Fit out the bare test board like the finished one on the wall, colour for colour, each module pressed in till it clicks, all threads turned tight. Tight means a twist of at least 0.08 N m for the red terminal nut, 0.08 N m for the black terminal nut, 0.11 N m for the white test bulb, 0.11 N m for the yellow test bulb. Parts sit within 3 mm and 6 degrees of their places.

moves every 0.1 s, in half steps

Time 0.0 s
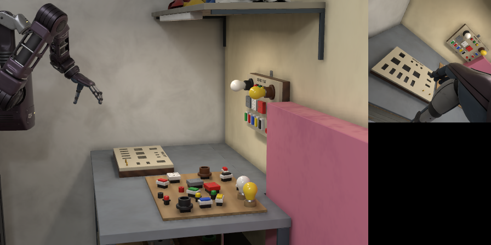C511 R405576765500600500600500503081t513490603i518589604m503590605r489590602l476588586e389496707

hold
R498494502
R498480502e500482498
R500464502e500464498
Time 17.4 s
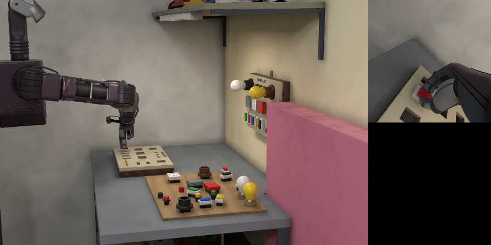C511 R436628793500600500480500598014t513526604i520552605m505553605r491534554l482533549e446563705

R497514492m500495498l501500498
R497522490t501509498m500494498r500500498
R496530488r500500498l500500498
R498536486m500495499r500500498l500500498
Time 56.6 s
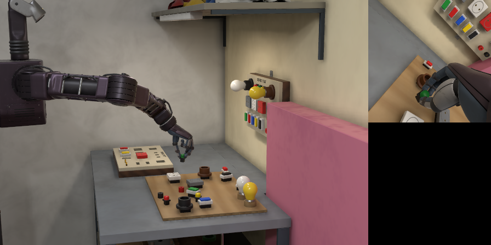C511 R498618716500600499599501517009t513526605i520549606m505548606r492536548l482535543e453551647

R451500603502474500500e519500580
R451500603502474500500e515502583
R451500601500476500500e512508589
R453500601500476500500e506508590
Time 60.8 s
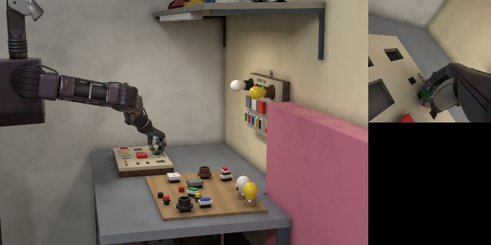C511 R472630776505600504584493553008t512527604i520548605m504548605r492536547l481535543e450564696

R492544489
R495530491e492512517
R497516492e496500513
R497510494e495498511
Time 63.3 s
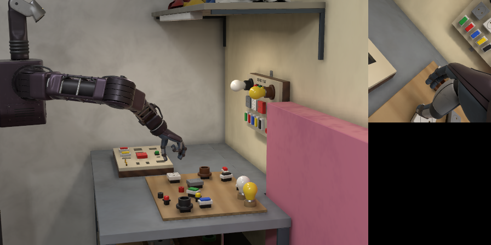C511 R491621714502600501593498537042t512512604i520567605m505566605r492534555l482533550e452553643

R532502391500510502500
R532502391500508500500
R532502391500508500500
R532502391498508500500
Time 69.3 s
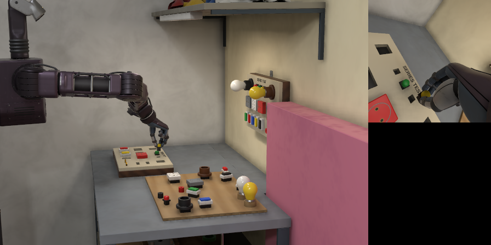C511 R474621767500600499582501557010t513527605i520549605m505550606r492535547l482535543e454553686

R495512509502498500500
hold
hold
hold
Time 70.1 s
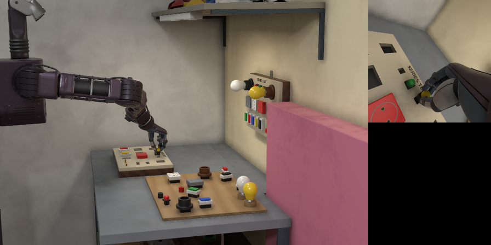C511 R473625767504600505580494559010t513527605i520549605m505550606r492535547l482535543e454558685

R497516496
R497514496
R497514496
R497512496
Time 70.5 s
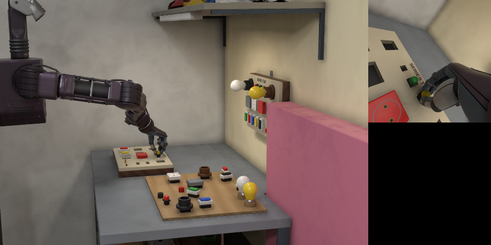C511 R473628767504600505580493559010t512527605i520549605m505551606r492535547l482535543e454560685

hold
hold
hold
R497516494
R495526493
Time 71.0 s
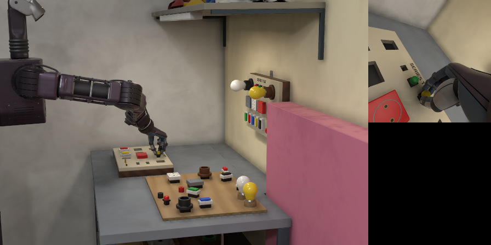C511 R473628767505600505580493559010t512528604i520549605m505551606r492535547l482535543e454561685

R495532493e494516515
R495538491
R495540491t501509497i499494498m500492497r500501499
R492544489
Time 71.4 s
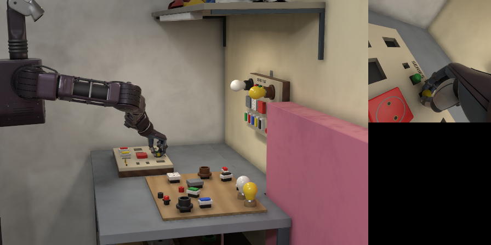C511 R473631767506600506580492559009t513529604i520549606m505552606r492535547l482535543e453562686

R492544489
R495540491
R497526492
R499512496
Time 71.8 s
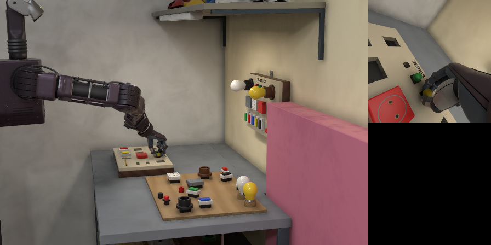C511 R473631767506600506580492559009t513530603i521550605m505553606r492536547l482535543e453562685

R499504496
R497500496
hold
hold
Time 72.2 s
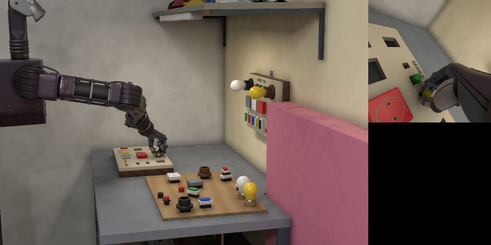C511 R473630767504600505580493559009t513528604i521549605m505552606r492536547l482535543e453562685

R497502494t501507498i499497499m500494498
Rt500502499i500499499m500498499
Rt500499500i500501500m500501500
Rt500496500i500503500m500503500
Rt500494500i500505500m500505500
Rt500481501i500519500m500518499r500500503l500500502
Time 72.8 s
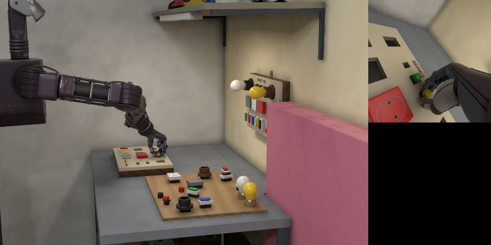C511 R473631767504600505580494559019t513524604i521553605m506557606r492536547l482535543e453562685

Rt500479501i501528499m500524498r500499503l500499503
Rt500485501i498522499m500515499r500498506l501498505
Rt500490499i499507499m500505499r500500504l500499503
Rt500494499i499498500m500499500r500500503l500500502
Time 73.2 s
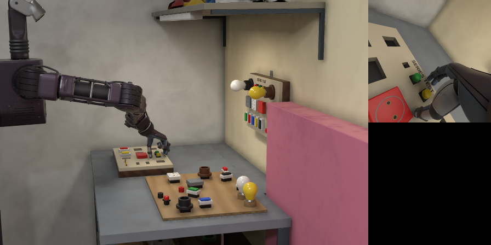C511 R473631766504600505580494559057t513506604i520576605m506575605r492535553l482533548e453562685

Rt500495499r500500502l500500501
Rl501499502
Ri500499500m500499500r500500502
R497498496t500501500r500500501
R497492496t500502500l500500501
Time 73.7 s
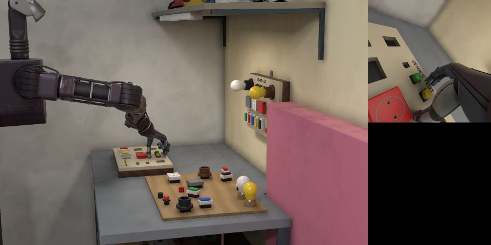C511 R473631766504600505580494559059t513502604i520574605m506574605r492534555l482532550e453562685

R501470492500502498500t500503500
R505452479498504498500e506464499
R515458446498506500500e510464470
R526478412498508500500e511474434
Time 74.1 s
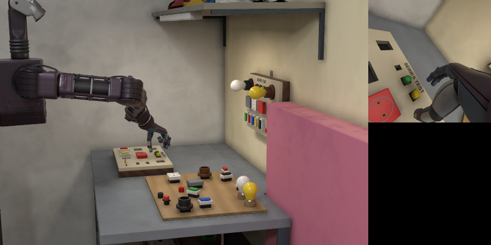C511 R475623762505600504582494557056t513505604i520574605m506573605r492534555l482532550e455556681

R534494390498508500500
R535498386498508502500
R535500386498508502500
R535500388500508502500e491492418
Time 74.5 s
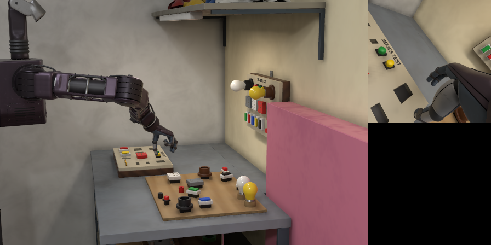C511 R482622740504600503585495552056t513505604i520574605m506573605r492534555l482532550e456554661

R535500388500510500500e488486425
R533502389498510500500
R533502389498508502500
R535500388500508502500
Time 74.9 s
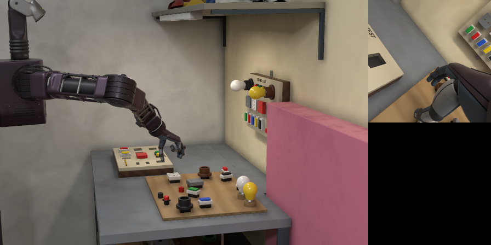C511 R489622717504600502588496547056t513505604i520574605m506573605r492534555l482532550e451551643

R537500388500510502500e473488437
R535502388498510502500e475488449
R535502388498508500500e473488451
R535502388498508500500
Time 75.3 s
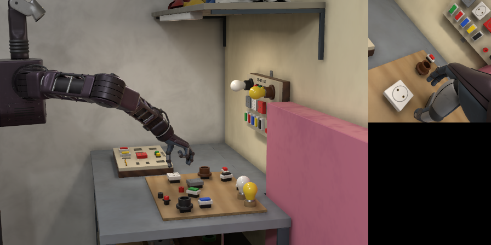C511 R497622694503600501591497541056t513505604i520574605m506573605r492534555l482532550e444549628

R535500388500510502500
R535500386500510502500
R533502389498508500500
R535502388498508500500
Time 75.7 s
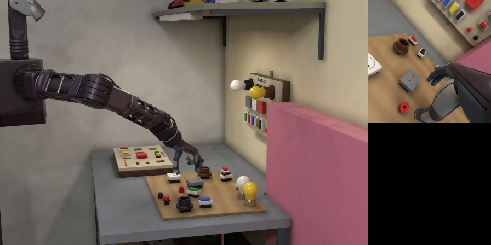C511 R504622671502600501593498535056t513505604i520574605m506573605r492534555l482532550e437548619

R536500390500510502500
R535502388500510502500
R536504390498508500500
R532508397498508500500
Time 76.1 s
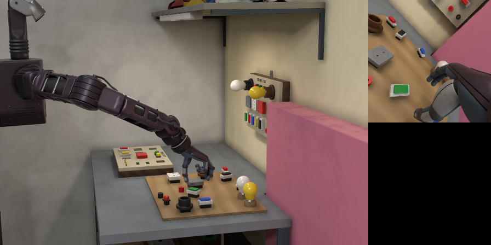C511 R512622649501600501596499529056t513505604i520574605m506573605r492534555l482532550e434549615

R527516414498508500500
R519522435500506500500
R509518464500504500500
R502508486
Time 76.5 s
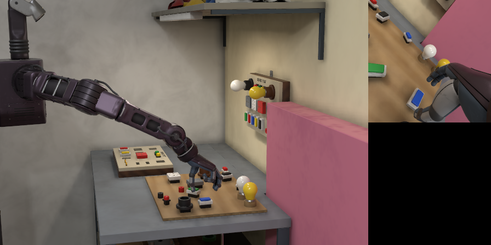C511 R516625635500600501597500525056t513505604i520574605m506573605r492534555l482532550e434552616

hold
hold
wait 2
R500502500
hold
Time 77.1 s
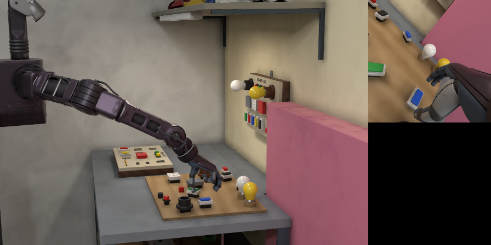C511 R516625635501600500597499525056t513505604i520574605m506573605r492534555l482532550e434552616

hold
R498502498
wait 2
R500516498m500501500
R498530498500500502500
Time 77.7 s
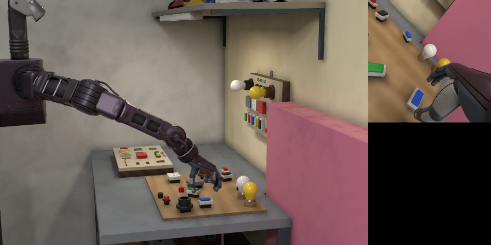C511 R517626635500600500597499525056t513505604i520574605m506574605r492534555l482532550e435553616

R498536498
R498534498500502500500
R498528498
R498518498
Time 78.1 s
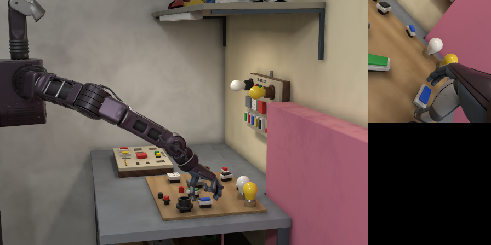C511 R516633636500600500597500524056t513505604i520574605m506574605r492534555l482532550e436556618

R500510498
hold
hold
hold
R497502496t500507500i500494500m500495500
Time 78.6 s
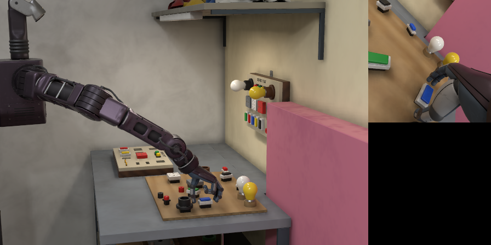C511 R517634636500600500597500524056t513505604i520574605m506574605r492534555l482532550e437556619

R497504496
Rt500507500i500494500m500495500
Rt500505500i500495500m500495500
Rt500504500i500495500m500495500
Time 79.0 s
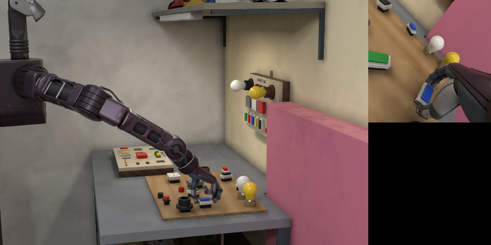C511 R516635635500600500597500524042t513513604i520567605m506568605r492534555l482532550e437557619

Ri500495500m500495500
Rt500498500i500501500m500495500
Rt500503500i500499500m500499500
Rt500509500i499497500m500499500r500500499l500500498
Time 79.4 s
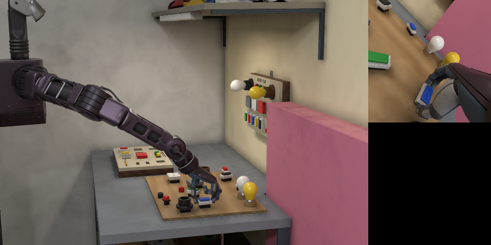C511 R516635635500600500597500524040t513512604i520565605m506564605r492534555l482532550e437557619

R498496498t501513499i499495500m500498499r500500497l501500498
R498488498t501511499m500496499l501500498
R498466498t501511498i500493499m500494498r500500498l501500498
R496444503r500500498l500500498
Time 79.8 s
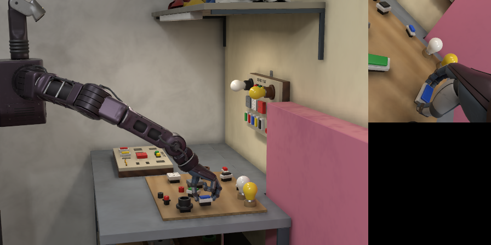C511 R516631636500600500597500524038t513515604i520565606m506565605r492534552l483533548e436555618

R485426520r500500498l500500498
R469424542m499494499r500500498l500500498e483458478
R453446567e483470482
R442474580r500500498l500501498e493486491
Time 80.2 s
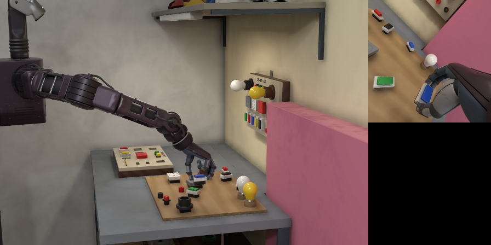C511 R511617644500600500597500524038t513514604i520564605m505565605r492534550l482533545e431547612

R437494589500502502500e500496502
R438500593e512496511
R438502593m500495499r499501499l500501499e521498517
R438500593e528498525
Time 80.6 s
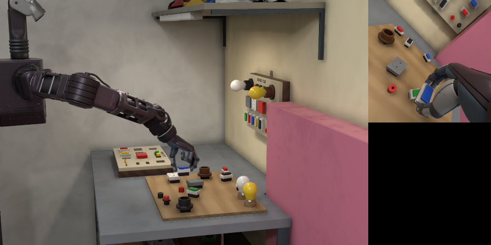C511 R498616663500600500597500523038t513514604i520564605m505565605r492534548l482534544e430547612

R436502591e535498534
R436502593500502500500e542498541
R436502593r500501499l500501499e549502552
R438502593e553502561
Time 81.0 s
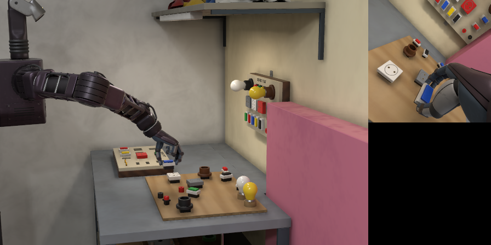C511 R486616683500600499598500522038t513514604i520564605m505565605r491535548l482535543e437547618

R436502593e556502571
R438502591e555502579
R437504589e555504591
R441508585
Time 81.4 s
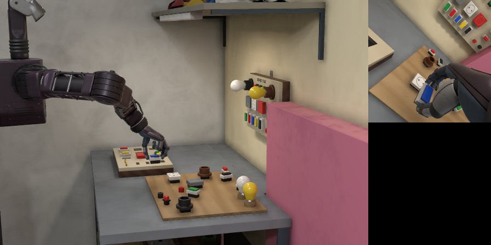C511 R473616703500600499598500522038t513514604i520564605m505565605r491536547l482535542e447547632

R451516569
R464522549502502502500e528512573
R479518525e517504552
hold
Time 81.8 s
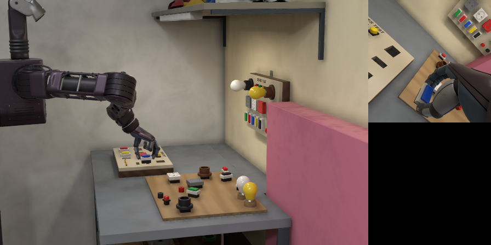C511 R465620715499600500598501521038t513514604i520564605m505565605r491536547l482535542e452549645

hold
hold
hold
hold
R499500496
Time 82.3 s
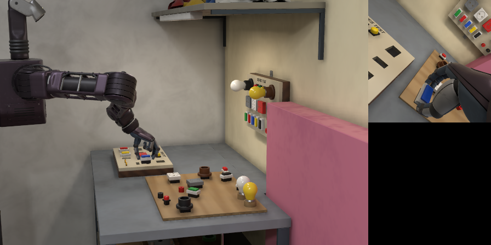C511 R465620715499600500598501521038t513514604i520564605m505565605r491536547l482535542e452549645

hold
R499500496
hold
hold
B501504500
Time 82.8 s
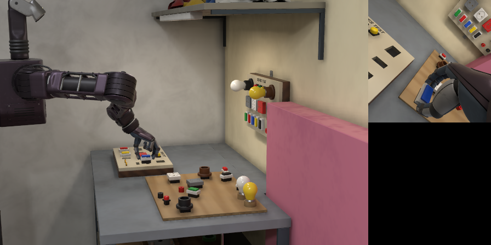C511 R466620714499600500598501521038t513514604i520564605m505565605r491536547l482535542e452549645

B504515500
B507530500
R497500505498500498500 B511544501
B513554501
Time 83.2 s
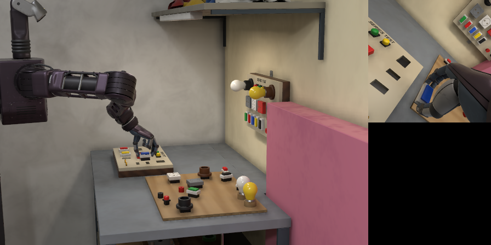C511 R463620728500600500598500521038t513514604i520564605m505565605r491536547l482535542e451549657

B513555501
B512551501
B510542501
B507528500
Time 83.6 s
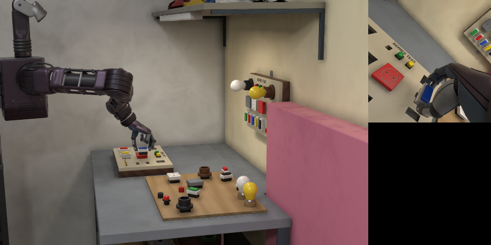C511 R460620749500600499598500521038t513514604i520564605m505565605r491536547l482535542e448549680

hold
hold
hold
R500500498
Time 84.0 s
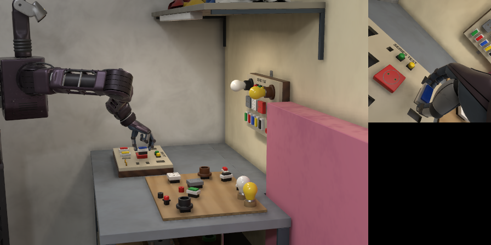C511 R460620748500600500598500521038t513514604i520564605m505565605r491536547l482535542e447549682

hold
hold
hold
hold
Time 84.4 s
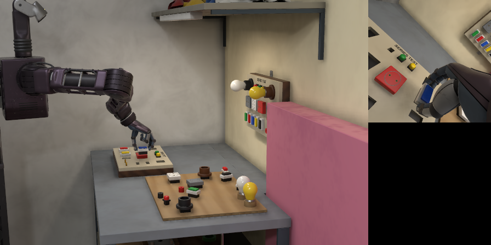C511 R460620749500600500598500521038t513514604i520564605m505565605r491536547l482535542e447549682

hold
hold
R497496505
R488486516e506484515
